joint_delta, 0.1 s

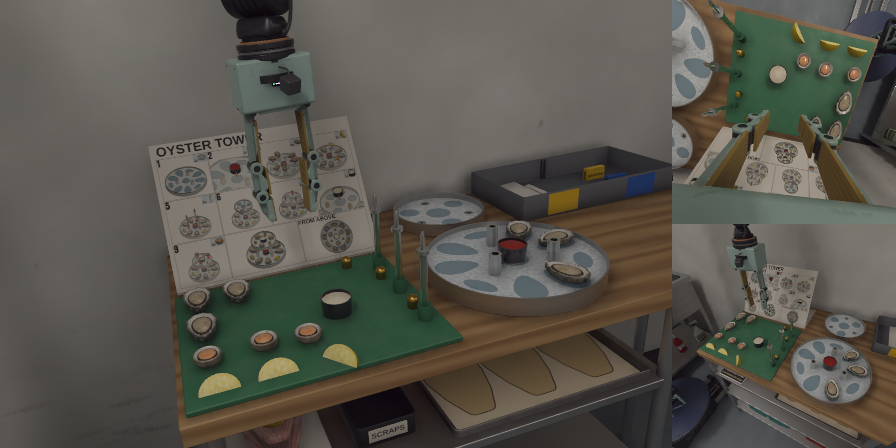R joints -42 38 111 -2 30 130, 568 476 192, 2 -1 -100, -100 -7 -2, 59. Torso joints 222. Base. Camera 400 -397 505, 25 89 -38, 95 -31 -9

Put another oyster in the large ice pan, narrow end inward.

R458512533518457547500 B500500500
